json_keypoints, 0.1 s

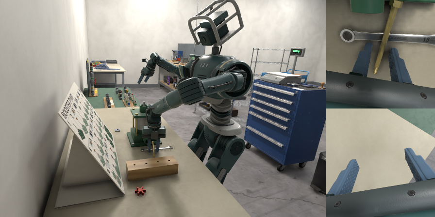R 316 -516 254, 35 -35 -87, -71 -71 0, 79. L 388 112 16, 0 0 -100, -98 18 0, 30. Base. Camera 638 1021 523, -29 -91 -29, -95 29 4
{"right": {"points": [273.9, -473.1, 358.3, 351.3, -480.5, 254.3, 281.2, -550.8, 254.5]}, "left": {"points": [388.1, 112.3, 136.3, 363.5, 116.8, 16.3, 412.6, 107.7, 16.3]}, "base": [0.0, 0.0, 0.000]}

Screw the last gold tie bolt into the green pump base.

{"right": {"points": [274.0, -472.8, 357.9, 351.6, -480.3, 254.0, 281.6, -550.7, 254.2]}, "left": {"points": [388.2, 112.4, 136.2, 378.4, 114.2, 16.2, 398.0, 110.5, 16.2]}}
